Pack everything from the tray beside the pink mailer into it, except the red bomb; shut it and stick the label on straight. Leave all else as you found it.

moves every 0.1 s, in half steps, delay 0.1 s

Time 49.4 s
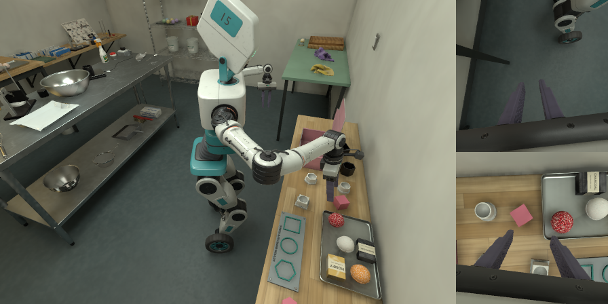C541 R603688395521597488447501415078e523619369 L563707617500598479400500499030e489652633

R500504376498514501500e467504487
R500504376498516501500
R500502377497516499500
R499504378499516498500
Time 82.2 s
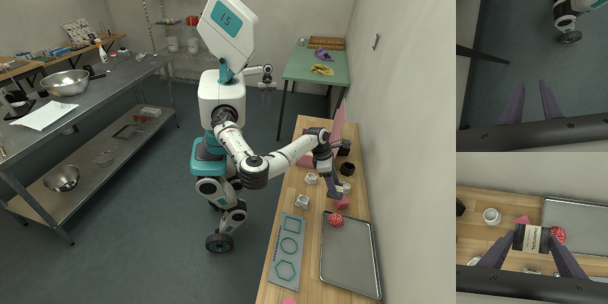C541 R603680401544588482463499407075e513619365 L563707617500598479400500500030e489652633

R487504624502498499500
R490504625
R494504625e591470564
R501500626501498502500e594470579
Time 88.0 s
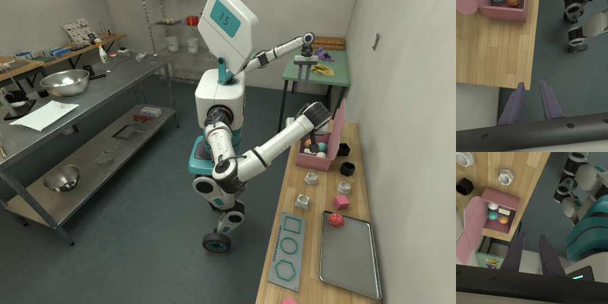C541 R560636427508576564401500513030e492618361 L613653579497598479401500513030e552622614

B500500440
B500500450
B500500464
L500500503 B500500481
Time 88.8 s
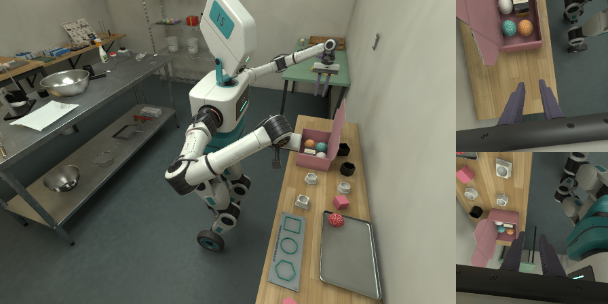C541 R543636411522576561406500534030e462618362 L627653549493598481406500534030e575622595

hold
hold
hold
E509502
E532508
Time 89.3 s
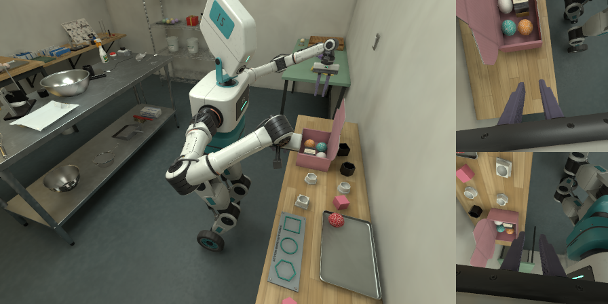C541 R543636411522576561406500534030e462618362 L627653548493598481406500534030e575622595

E565516
E596524
E616529
E620530
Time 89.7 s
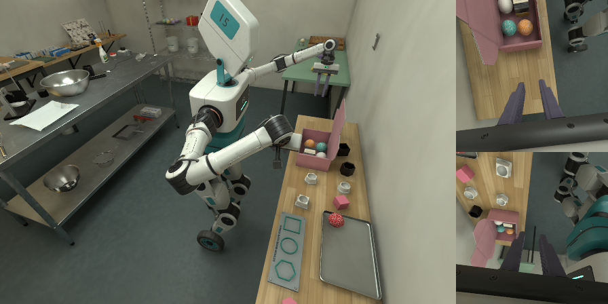C541 R543636411522576561406500534030e462618362 L627653548493598481406500534030e575622595

E607526
E577519
hold
hold
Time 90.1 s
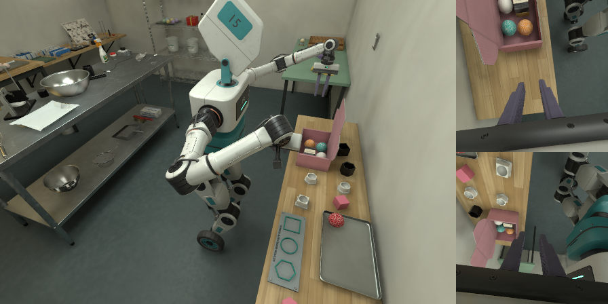C541 R543636411522576561406500534030e462618362 L627653548493598481406500534030e575622595

hold
hold
hold
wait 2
R530510509 L521494473e517480473
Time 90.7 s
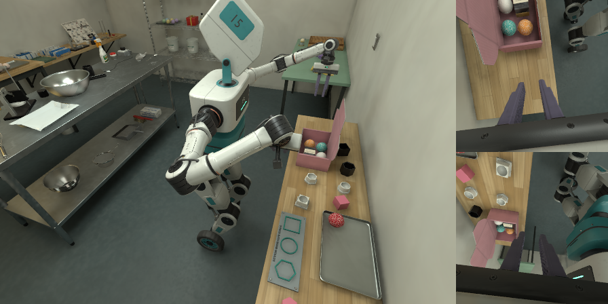C541 R543636411522576561406500534030e462618362 L627653548493598481406500534030e575622595

R565522518 L546488442e534462441
R593534523 L565484418e539446412
R607536528 L573482409e538446389
R613538530 L565486419500500498500e534460383
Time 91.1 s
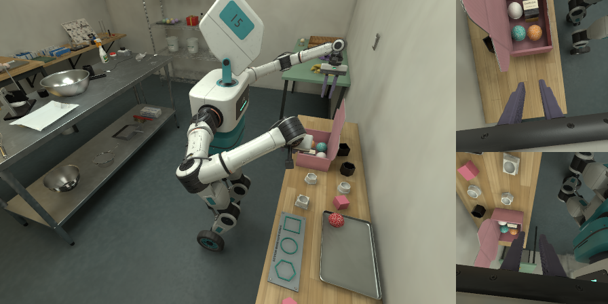C541 R558641415521576561406500533030e478616362 L638650535492598481406499534030e583612576

R615538532 L550500434
R615538532 L528524457
R615538532 L511538478
R615538532 L502528494
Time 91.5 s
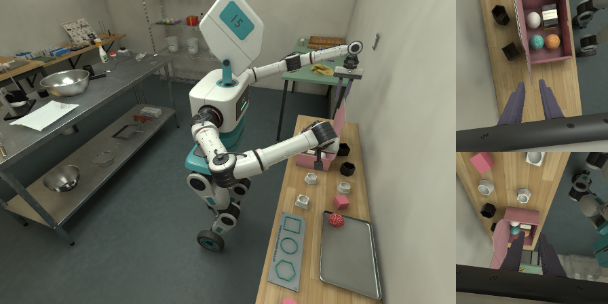C541 R584650422521576561406499533030e501616368 L646652522492598481406499535030e586611563

R615538532500504498500
R607540532
R595542532
R565542532498502498500
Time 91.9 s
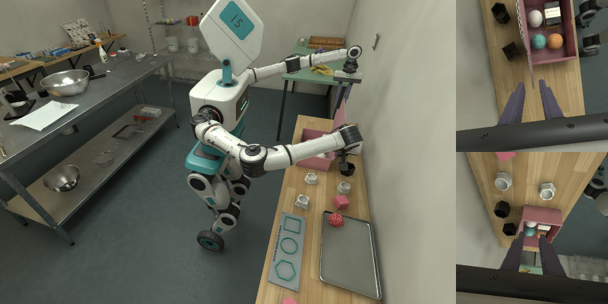C541 R605657428521576561406499534030e517618378 L646654522493598481406500534030e586612564

R533538531 L500500500
R511524518
hold
hold
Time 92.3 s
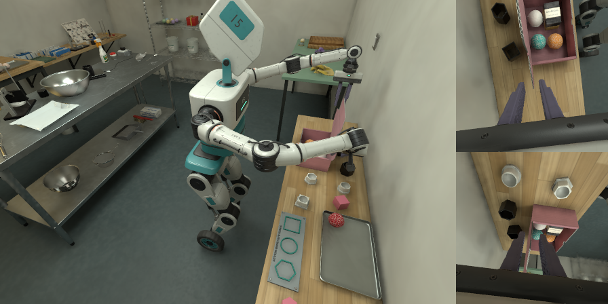C541 R614665435522577560406500534030e525621385 L646654522493598481406500534030e586612564

hold
R506512510e506498506 L500524494
R511526522 L498550490
R511532526 L498560490
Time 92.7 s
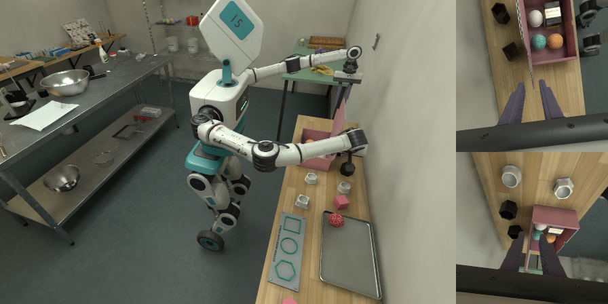C541 R615667436522577560406500535030e526622386 L646658521493598481406500534030e586615565

R509532524 L498554490
R507524518 L496538492
R505516514 L498522496
R502508508 L500510498
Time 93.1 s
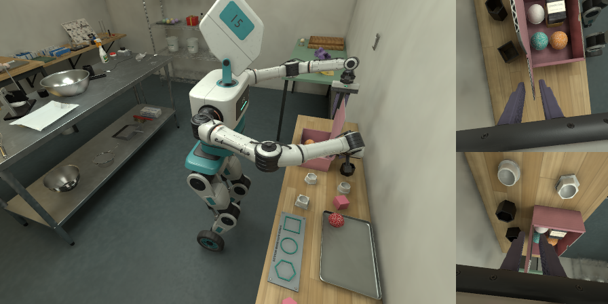C541 R617673441522577560406500535030e528624387 L646668519493598481406500534030e586620567

hold
hold
R500500498500500500470 L500500500500500500470
hold
hold
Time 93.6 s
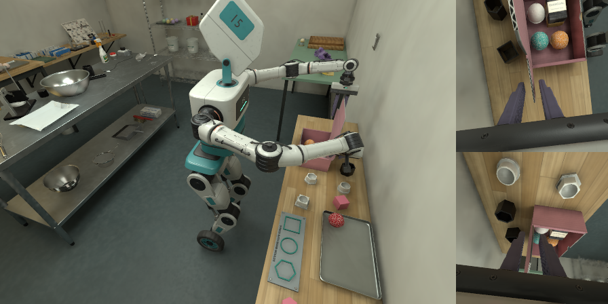C541 R617674441522577560406500535030e528624388 L646669519493598481406500534030e586620567

hold
hold
hold
hold
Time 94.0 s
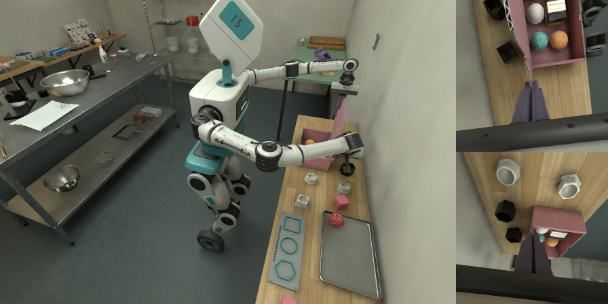C541 R617674441522577560406500535003e528624388 L645669519493598481406500535002e586620567

hold
R492500504500524500504 L490500502500476500504
R482500511498546500500 L480500505500452500500e486504557
R475500517498558498500 L474500503500444498500e482504561
R477500519500560500500e455438472 L474500499500440500500e484504553
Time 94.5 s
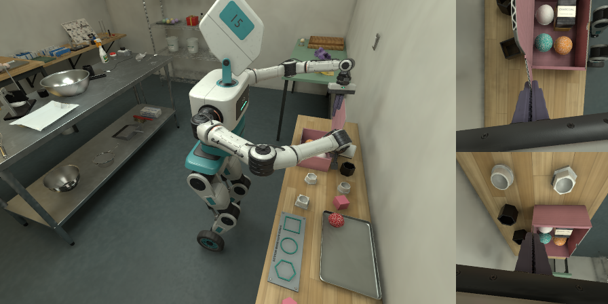C541 R614674442536577553417500556003e522622381 L643669519498598479401500512002e585621573

R479500521500556502500e476422495 L474500497500442502500e485502539
R483500523500552502500 L478500495500446502500
R485500523500550502500 L480500493500450502500
R489502524500548502500e519470525 L480500491500450502500
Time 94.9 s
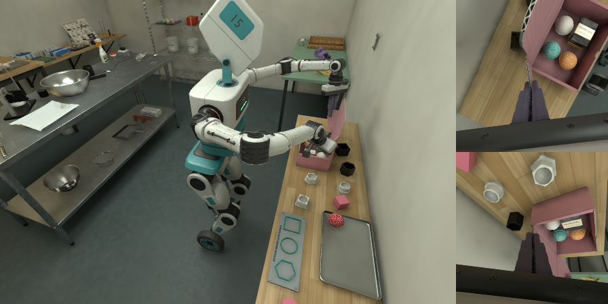C541 R610674447556576533448501585003e515607378 L637669519507598480405500470003e581622583

R491502524500548502500e531498527 L482500491500450502500
R493502526500552502500 L481500487500446502500
R497500530500558502500 L479500485500440502500
R501500532500562502500 L481500481500438500500
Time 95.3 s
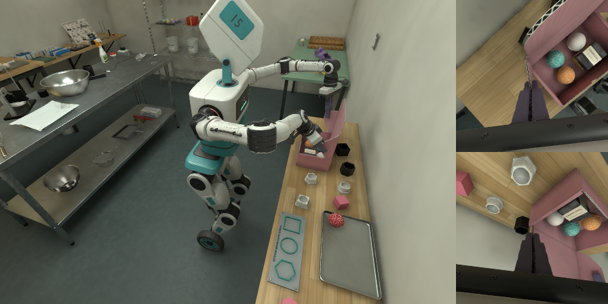C541 R608674453565576506491500600003e524602389 L632669516515598485429500430003e580622586

R503500532500564502500 L483500479500438500500
R503502530500558498500e558494598 L483502479498442498500
R501506526500550492500e546498592 L483504483496450492500e500494498
R493514520495532480500 L480512493491468480500e487504529
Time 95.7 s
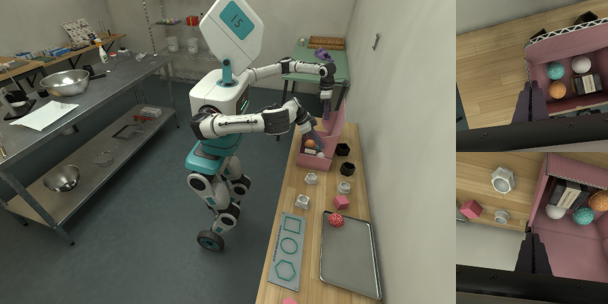C541 R608674458563575480530500595003e534600405 L629669512521597491461500408003e581621583

R484520513489512468500 L476518505487488470500e472516557
R480526509487502464500 L474524511487498464500e463524569
R482528507485500463500 L476526511487500462500e460522564
R486530505485500465500 L478528509487500464500
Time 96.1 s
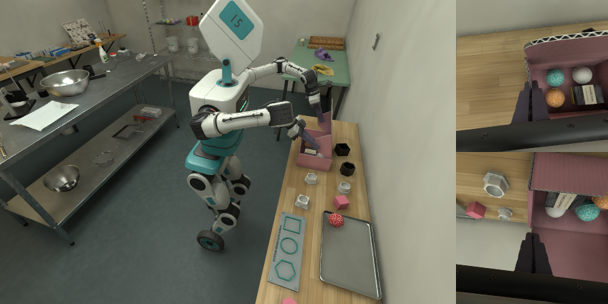C541 R605679461580551467539498592003e541604421 L623674513550585483470499405003e573625597

R486528505487502466500 L480528507489500468522
R490520504493502478500 L486520505491500480500
hold
L498502498500500502500
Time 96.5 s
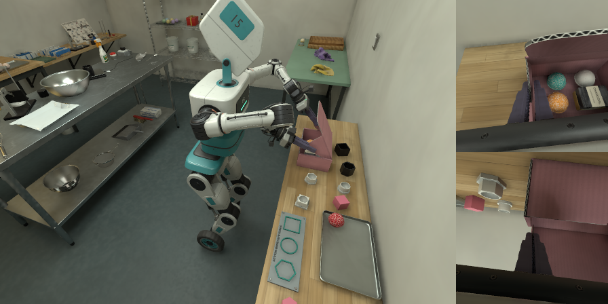C541 R603683462587533464539497592003e545611429 L621678514564574477469497405021e568629604

hold
R498502500500500502500
hold
hold
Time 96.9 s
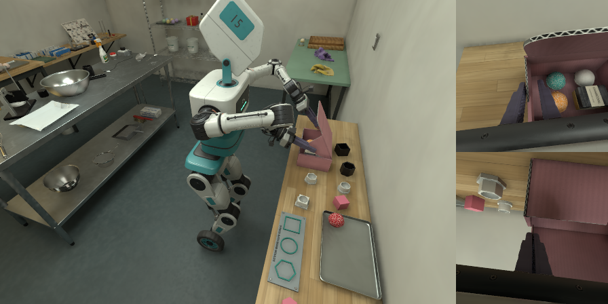C541 R603683462587534464539497592002e545611429 L621679514563574478470497405025e568629603

L486472509
L473446517500506500529
L473442533502528500500
L480448545504552502500
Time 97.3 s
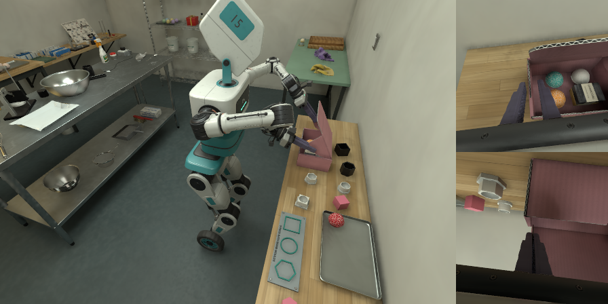C541 R603683462587534464539498592002e545611429 L617671516562574475465497406025e566627606

L488456544502562502500
L495466538500564500500
L503470530502566498500
L509466518502568498500
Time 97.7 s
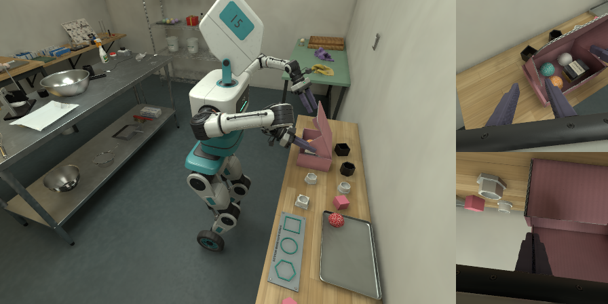C541 R603683462587534464539498592002e545611429 L615661526541575448423499437054e545625621

L514462505502570500500
L526454487502574500500
L537444469502578498500e607480424
L538444455502572498500
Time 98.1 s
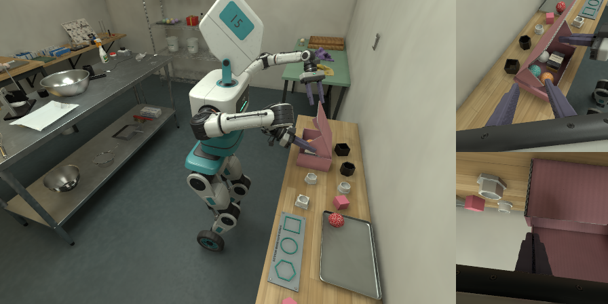C541 R603683462587534464539498592002e545611429 L621651524507576435401499488054e559623612

L536448447502562498500
L530456443502554498500
L512468436502540498500
L495484428502526498500
